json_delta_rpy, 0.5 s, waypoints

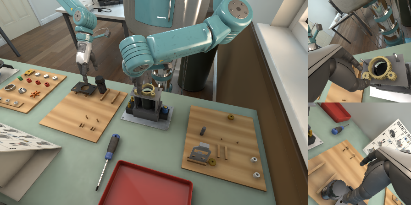R 440 -140 143, 0 0 -100, 95 31 0, 57, tips 15 -2 124, 15 96 125, 6 44 74. L 442 112 182, 0 0 -100, 64 76 0, 15, tips 15 -26 125, 15 -68 126, 7 -44 72. Base. Camera 785 376 567, -59 -33 -74, -49 87 1

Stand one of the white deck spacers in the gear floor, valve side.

{"right": {"position": {"x": -0.4, "y": 0.0, "z": -0.1}, "thumb": {"thumb_x": 0.5, "thumb_y": -0.3, "thumb_z": 0.6}, "index": {"index_x": 0.0, "index_y": 0.4, "index_z": -0.1}, "middle": {"middle_x": 0.0, "middle_y": 0.1, "middle_z": -0.3}}, "left": {"position": {"x": -6.5, "y": 109.6, "z": 9.2}, "rotation": {"roll": 2.2, "pitch": -0.2, "yaw": 43.2}, "grip": 0.16, "thumb": {"thumb_x": 0.2, "thumb_y": -0.1, "thumb_z": 0.1}, "index": {"index_x": 0.8, "index_y": 0.9, "index_z": 0.0}, "middle": {"middle_x": 0.0, "middle_y": 0.0, "middle_z": 2.6}}, "base": {"forward": 0.3, "left": 0.1, "turn_left": 0.0}}
